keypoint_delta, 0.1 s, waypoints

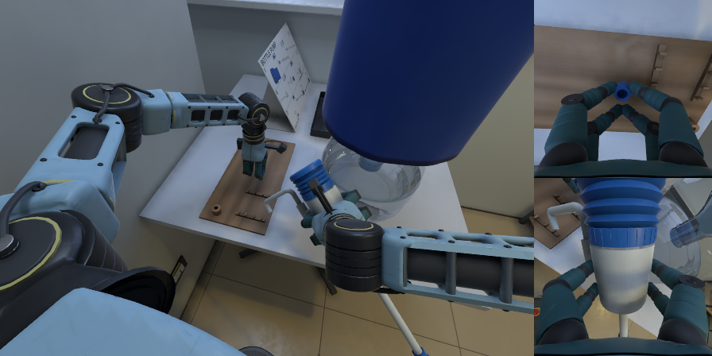R 137 427 283, 15 69 71, 84 -47 28, 63, tips 19 -40 131, 19 39 131, -19 38 131, -19 -39 131. L -35 553 518, 0 100 -1, -22 -1 -97, 12, tips 19 14 130, 19 -15 130, -19 -6 130, -19 4 131. Base. Head 35 48. Camera 1312, 0 75 67, 100 0 0

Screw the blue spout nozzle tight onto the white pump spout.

R534398435490515464471551466t500535490i503447478m503448478r503553477 L521427476532480437536488409t499483493i500528484m500529481r500470480 B500500500 E497501
